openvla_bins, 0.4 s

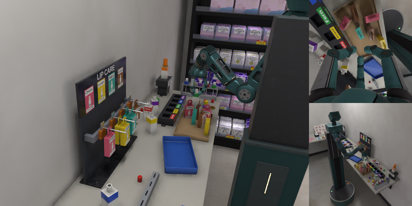R 227 -60 1387, -5 91 40, 33 40 -86, 23, tips 0 -20 153, 17 10 153, -17 10 153. Base. Camera 708, 5 -91 -41

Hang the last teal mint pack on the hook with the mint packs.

133 152 151 127 135 130 40 128 128 128 128 128 128 128 128 128 128 128 128
